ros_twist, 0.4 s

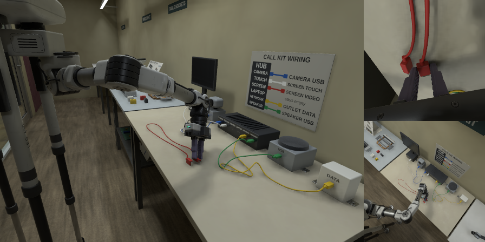R 726 -219 22, -17 -52 -84, 83 37 -40, 22. Base. Camera 488 -894 425, 23 91 -34, 97 -24 2

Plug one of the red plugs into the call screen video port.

twist: {linear: {x: -0.013, y: -0.007, z: -0.011}, angular: {x: 0.28, y: -0.64, z: 0.00}}
gripper: {position: 0.022}
cmd_vel: {linear: {x: 0.000, y: 0.000}, angular: {z: 0.000}}
